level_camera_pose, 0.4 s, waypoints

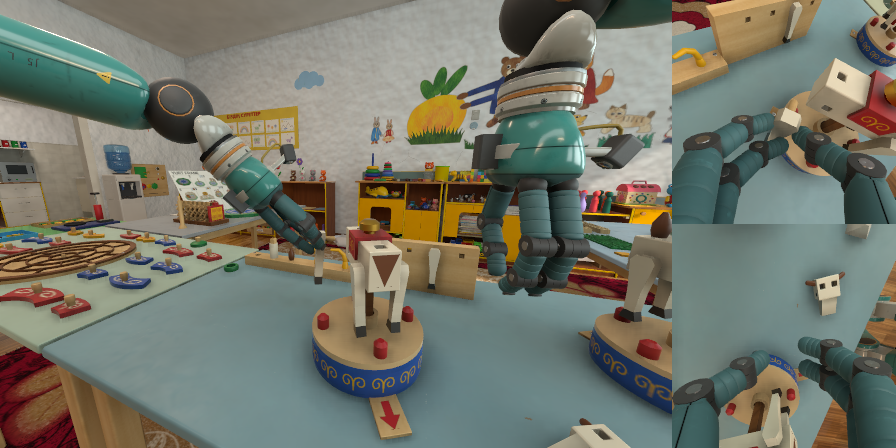R 178 97 229, 0 100 0, -10 0 -99, 25, tips 0 -22 145, 12 20 147, -12 21 146. L -37 102 355, 64 74 19, 49 -20 -85, 8, tips 0 16 145, 12 -16 147, -12 -3 145. Base. Head 6 12. Camera 250, 0 21 98, 100 0 0
R544524307500600500490500401025t500500500i500500500m500500500 L491525339564574519549480415008t500500500i500500500m500500500 B500500500 E500500

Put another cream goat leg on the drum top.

R545524307500600500490500401025t500499500 L494528331565575514543480412000t500497499i500505498
